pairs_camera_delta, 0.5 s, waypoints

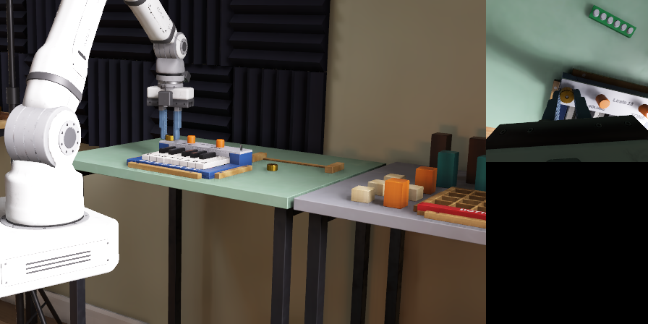R -186 -70 1851, -2 98 18, 96 7 -25, 23. Base. Camera 1119, 3 -98 -18

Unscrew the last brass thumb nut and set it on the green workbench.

position x=-1 y=+0 z=+2 rotation rx=+1.6 ry=-63.2 rz=-11.4 grip=-9
